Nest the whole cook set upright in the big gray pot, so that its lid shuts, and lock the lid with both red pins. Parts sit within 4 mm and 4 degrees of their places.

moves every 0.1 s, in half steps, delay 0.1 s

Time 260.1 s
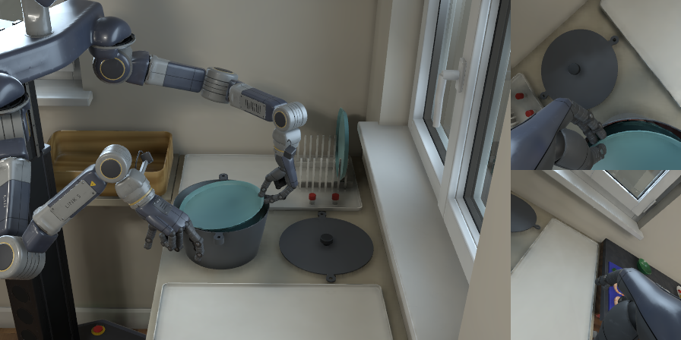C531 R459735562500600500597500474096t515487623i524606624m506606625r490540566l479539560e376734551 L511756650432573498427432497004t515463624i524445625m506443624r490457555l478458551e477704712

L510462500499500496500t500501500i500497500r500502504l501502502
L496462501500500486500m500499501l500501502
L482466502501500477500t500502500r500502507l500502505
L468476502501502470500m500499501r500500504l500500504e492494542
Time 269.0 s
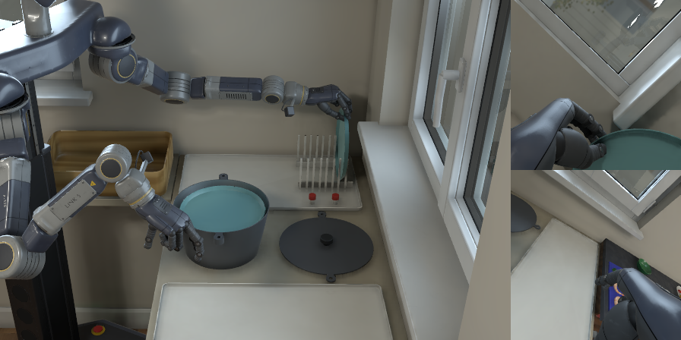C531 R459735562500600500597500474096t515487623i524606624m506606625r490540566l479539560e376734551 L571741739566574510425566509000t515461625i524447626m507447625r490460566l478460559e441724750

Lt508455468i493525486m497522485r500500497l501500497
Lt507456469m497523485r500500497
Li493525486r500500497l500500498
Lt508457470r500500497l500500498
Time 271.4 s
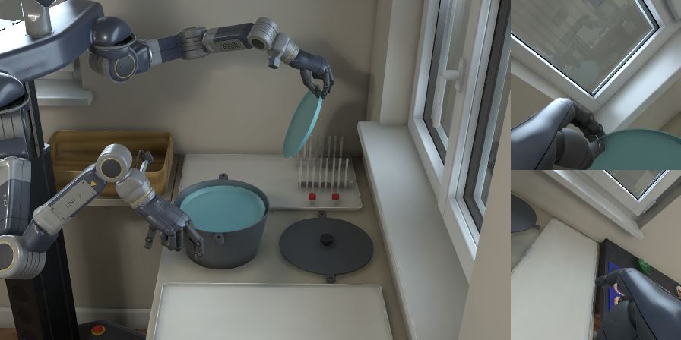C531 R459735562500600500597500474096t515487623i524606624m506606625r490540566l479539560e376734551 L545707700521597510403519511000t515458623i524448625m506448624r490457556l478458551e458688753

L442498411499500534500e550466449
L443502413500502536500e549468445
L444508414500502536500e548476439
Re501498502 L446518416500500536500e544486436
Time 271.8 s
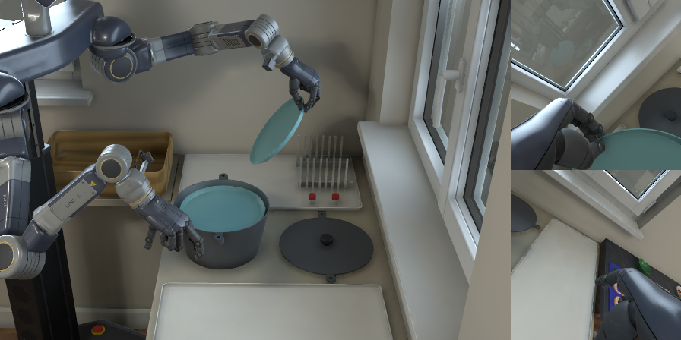C531 R459735562500600500597500474096t515487623i524606624m506606625r490540566l479539560e376734551 L534708683498599510401497512000t515458623i524448625m506448624r490457556l478458551e466682745

Re504500499 L449532418500500536500e540498434
L453546423501502538500e537510434
L456558431501502538500e532520433
L460568438500500536500e524528440
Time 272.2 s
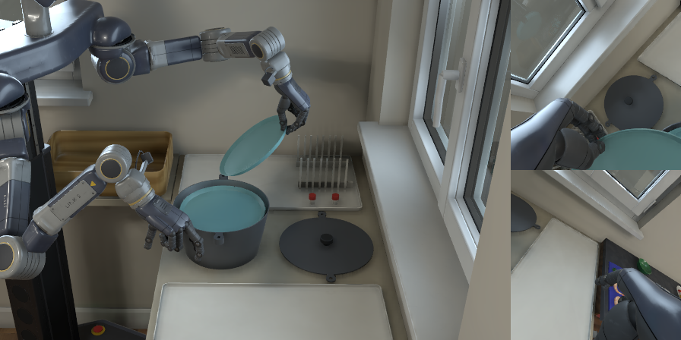C531 R459735562500600500597500474096t515487623i524606624m506606625r490540566l479539560e376734551 L521718664468594511406467512000t515459623i524448625m506448624r490457556l478458551e476683728

L463576443499500534500
L467582448499500534500
L469582451501502533500
L471580457501502530500
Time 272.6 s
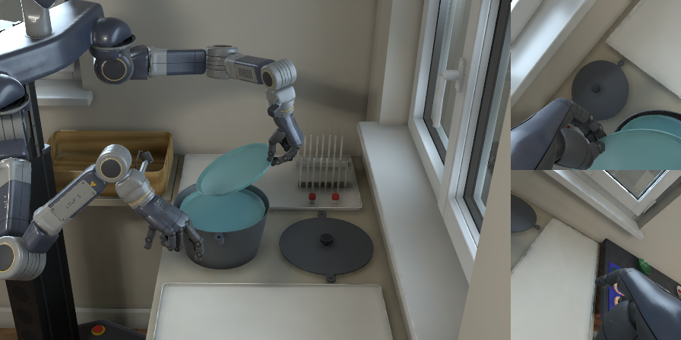C531 R459735562500600500597500474096t515487623i524606624m506606625r490540566l479539560e377734551 L514734653447584511417446512000t515458623i524448625m506448624r490457556l478458551e478690719

L475566464500500524500e503530454
L481550472499500520500e501518463
L485532481499500513500
L493514493
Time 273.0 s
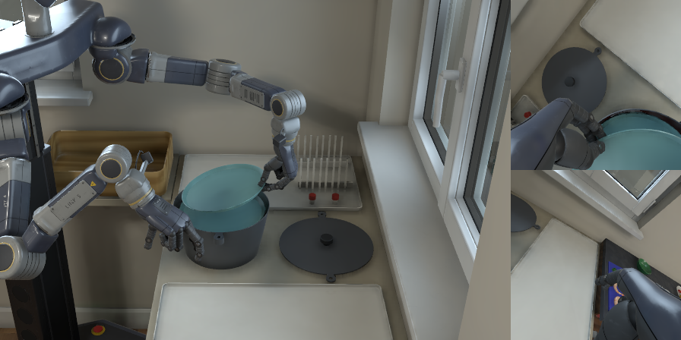C531 R459735561500600500597500474096t515487623i524606624m506606625r490540566l479539560e376734551 L508747645433573512428432513000t515459623i524448625m506448624r490457556l478458551e479697708

hold
hold
hold
L498498501501500502500
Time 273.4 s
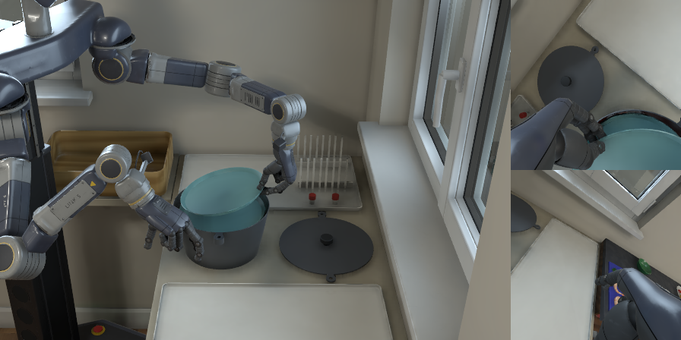C531 R459735562500600500597500474096t515487623i524606624m506606625r490540566l479539560e376734551 L508748645433573512428432513000t515459623i524448625m506448624r490457556l478458551e479698708

Lt507457470
hold
hold
hold
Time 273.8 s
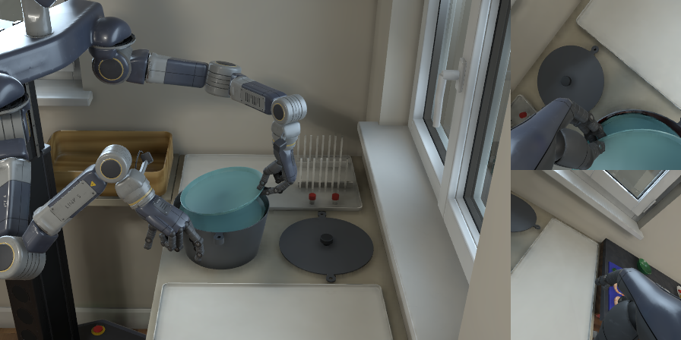C531 R459735561500600500597500474096t515487623i524606624m506606625r490540566l479539560e376734551 L508748645433573512428432512000t515459623i524448625m506448624r490457556l478458551e479698707

hold
L496500501
L494512502498500504500
L495526503496498505500
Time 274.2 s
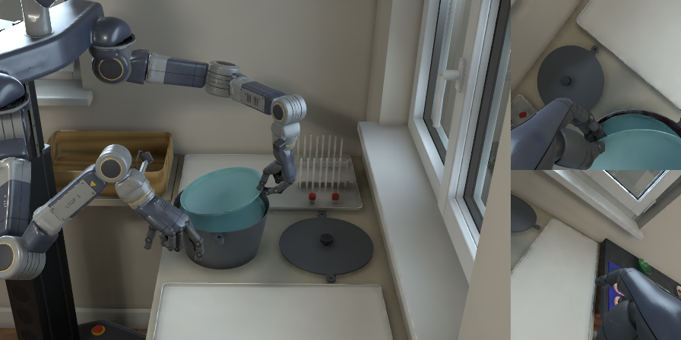C531 R459735561500600500597500474096t515487623i524606624m506606625r490540566l479539560e376734551 L508749645432572512429431513000t515459623i524448625m506448624r490457556l478458551e479699707

L498532504496498505500
L498528504
L497524502
L496520501
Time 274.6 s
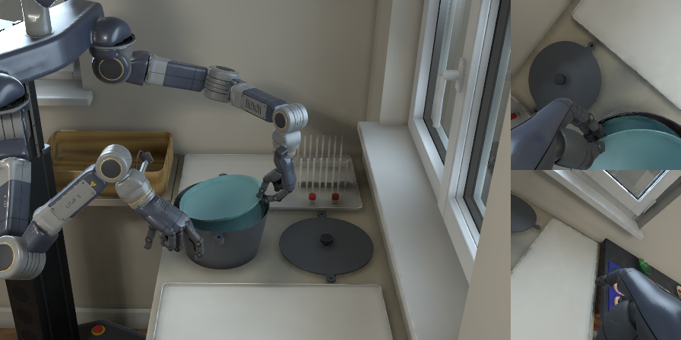C531 R459735562500600500597500474096t515487623i524606624m506606625r490540566l479539560e376734551 L508755645431571510430430514000t515459623i524448625m506448624r490457556l478458551e478702708

L497510499
L497502499
hold
hold
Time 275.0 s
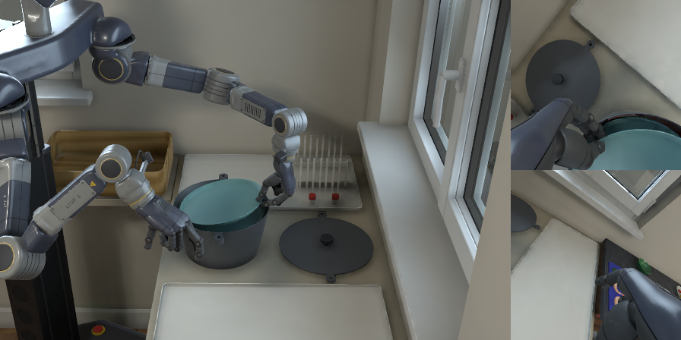C531 R459735562500600500597500474096t515487623i524606624m506606625r490540566l479539560e376734551 L508757645431571510430430514000t515459623i524448625m506448624r490457556l478458551e478703707

hold
hold
L498498504
hold
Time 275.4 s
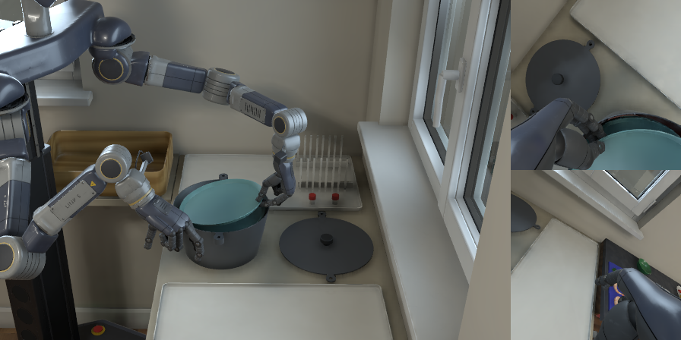C531 R459735562500600500597500474096t515487623i524606624m506606625r490540566l479539560e376734551 L508757645431571510430430514000t515459623i524448625m506448624r490457556l478458551e478703708

hold
hold
hold
L498498501500500500500t504466481i495519490m498517490
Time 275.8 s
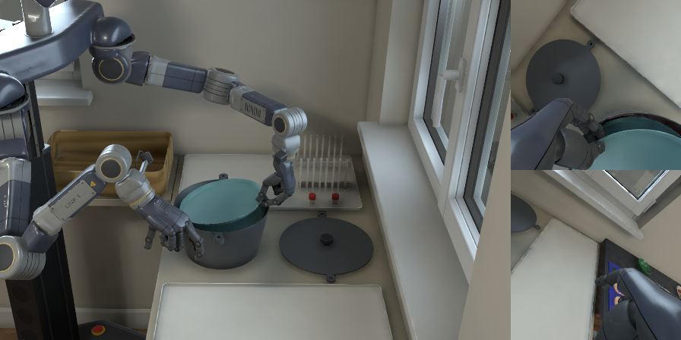C531 R459735562500600500597500474096t515487623i524606624m506606625r490540566l479539560e376734551 L508757645431571510430430514000t515459623i524448625m506448624r490457556l478458551e478703708

Lt501487495i498507497m499506497
Lt500501500i500499500m500499500
Lt500501500i500498500m500498500
Lt500502500i500497500m500497500
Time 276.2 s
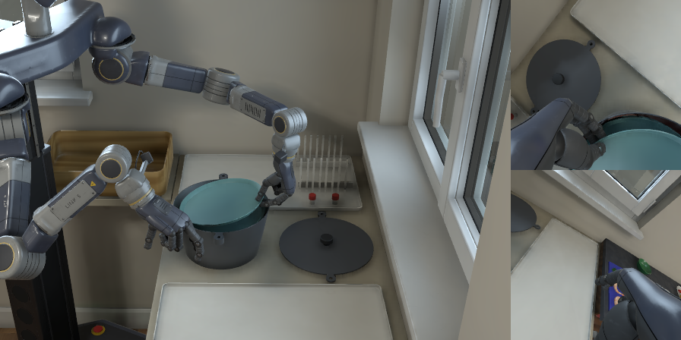C531 R459735562500600500597500474096t515487623i524606624m506606625r490540566l479539560e376734551 L508757645431571510430430514001t515462624i524446625m506446625r490457556l478458551e478703708

hold
hold
Li500499499m500499499
hold
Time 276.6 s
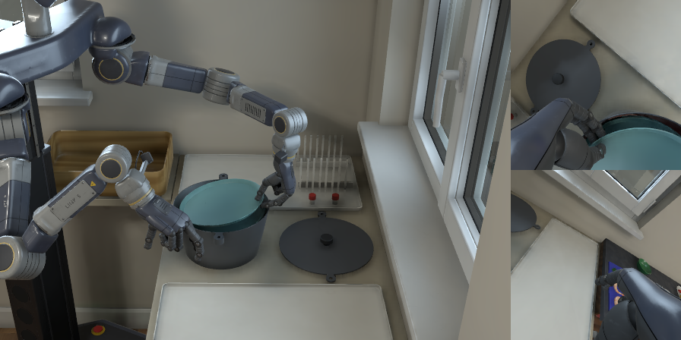C531 R459735562500600500597500474096t515487623i524606624m506606625r490540566l479539560e376734551 L508757645431571510430430514004t515462624i524443625m506444625r490457556l478458551e478703708

hold
Li500501500m500501500
hold
hold
L500498500
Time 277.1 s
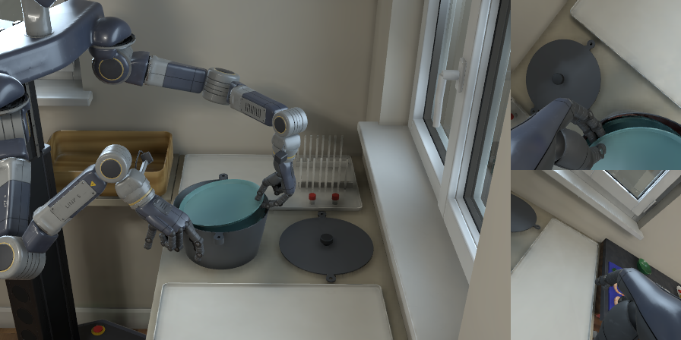C531 R459735562500600500597500474096t515487623i524606624m506606625r490540566l479539560e376734551 L508757645431571510430430514005t515462624i524443625m506443624r490457556l478458551e478703708

L504496499m500501500
L511492498i500501500
L513488498m500501500
L515474497
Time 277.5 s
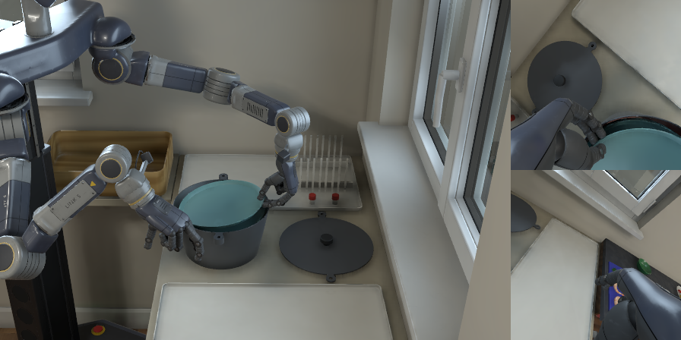C531 R459735562500600500597500474096t515487623i524606624m506606625r490540566l479539560e376734551 L510756645431571510430430514004t515462624i524443625m506443625r490457556l478458551e478702706

L513462498501500497500t500501500i500499500m501500500r500501502l500501501
L498460501498500487500t500502500m500498500r500503503l501502505
L482466505496500476500m500498501r500501505l500501504e497490546
L468476510496500469500i500499501r500501503l501502504
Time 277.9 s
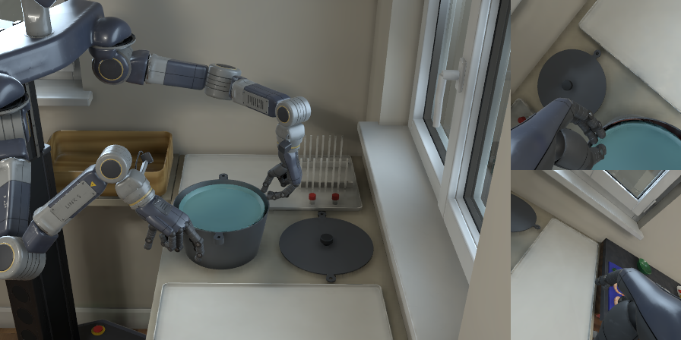C531 R459735561500600500597500474096t515487623i524606624m506606625r490540566l479539560e376734551 L511749644436576509425435514006t515464624i524443625m507443625r490459558l478460553e479699706

L461484510496500466500r500499504l501501504
L457490508495500465500r500500504l501501504
L456492506495500465500
L456490506495500467500t500501501r500500502
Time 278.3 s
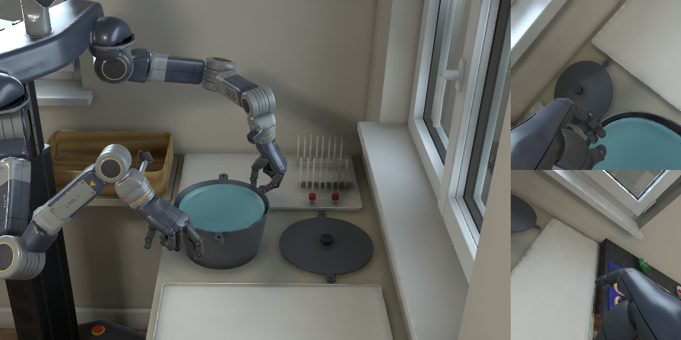C531 R459735562500600500597500474096t515487623i524606624m506606625r490540566l479539560e376734551 L503747646461592506410460516007t515464624i524442626m506442625r490459564l479461559e475701722

L457490508495500467500l500500501e486500536
L461492507496500469500r500501501
L465494505497500471500t501503500i500496500m500496500r500501501
L470496506497500478500t501512500i500488500m500488500
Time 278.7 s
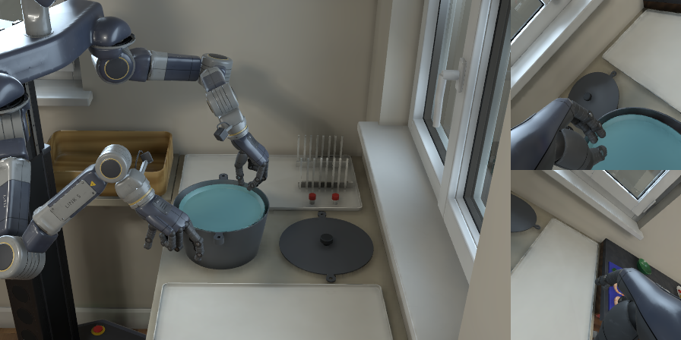C531 R459735562500600500597500474096t515487623i524606624m506606625r490540566l479539560e376734551 L497745647481598503403481517009t514465625i524442626m506442625r490459565l479461560e473701728

L478496503497502485500t500518500i500481500m500481500
L489496502499500491500t500515500
L496498501501500497500
hold
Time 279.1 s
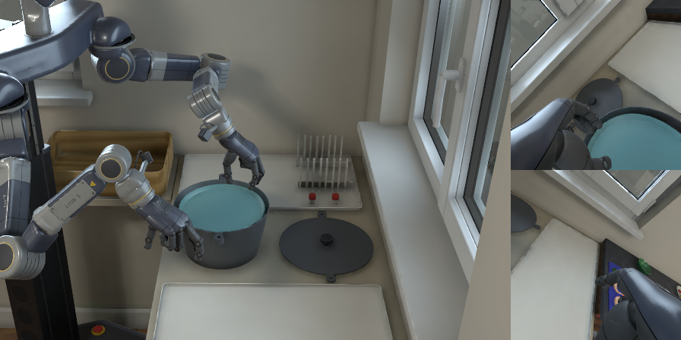C531 R459735562500600500597500474096t515487623i524606624m506606625r490540566l479539560e376734551 L493745648491600502402491517045t515483625i524423626m506423625r490460566l479461560e471702730

hold
hold
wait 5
Lt513494500i500491500m500497501r500500501
Lt540474494i502470495m500478502r500501513l500499503
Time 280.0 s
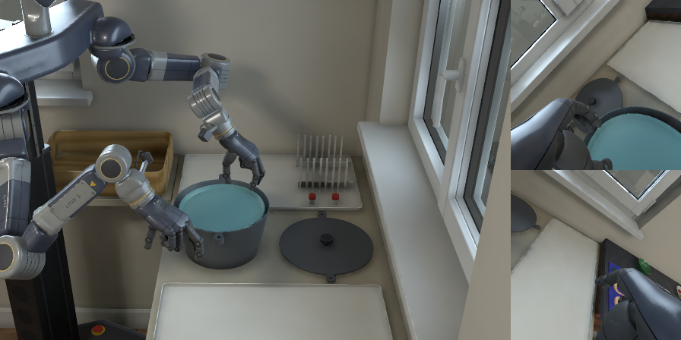C531 R459735562500600500597500474096t515487623i524606624m506606625r490540566l479539560e376734551 L494745648491600502402491517047t516484625i524422626m506422625r490460566l479461560e471702730

Lt552452479i502452485m499456497r497478546l497495526
Lt538437462i502449474m498440483r493427549l488462544
Lt501436455i501467478m498455481r493397513l485425527
Lt490460469m499476485l484428501
